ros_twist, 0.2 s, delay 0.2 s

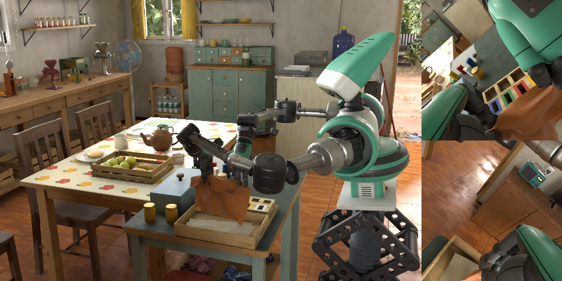R 382 230 999, 1 0 -100, -5 100 0, 0, tips 14 37 125, 25 48 125, 4 49 126, -11 43 56, -22 42 51. L 523 235 997, -1 -1 -100, -3 100 -1, 0, tips 14 -34 126, 23 -49 125, 6 -51 127, -10 -43 56, -22 -42 51. Base. Camera -79 1595 1594, 38 -88 -29, -92 -39 -2

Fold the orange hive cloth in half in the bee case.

right_twist: {linear: {x: 0.000, y: -0.002, z: 0.002}, angular: {x: 0.00, y: 0.00, z: 0.00}}
right_gripper: {position: 0.000}
right_thumb: {thumb_x: 0.000, thumb_y: 0.000, thumb_z: 0.000}
right_index: {index_x: 0.000, index_y: 0.000, index_z: 0.000}
right_middle: {middle_x: 0.000, middle_y: 0.000, middle_z: 0.000}
right_ring: {ring_x: 0.000, ring_y: 0.000, ring_z: 0.000}
right_little: {little_x: 0.000, little_y: 0.000, little_z: 0.000}
left_twist: {linear: {x: 0.000, y: 0.000, z: 0.000}, angular: {x: 0.00, y: 0.00, z: 0.00}}
left_gripper: {position: 0.000}
left_thumb: {thumb_x: 0.000, thumb_y: 0.000, thumb_z: 0.000}
left_index: {index_x: 0.000, index_y: 0.000, index_z: 0.000}
left_middle: {middle_x: 0.000, middle_y: 0.000, middle_z: 0.000}
left_ring: {ring_x: 0.000, ring_y: 0.000, ring_z: 0.000}
left_little: {little_x: 0.000, little_y: 0.000, little_z: 0.000}
cmd_vel: {linear: {x: 0.000, y: 0.000}, angular: {z: 0.00}}
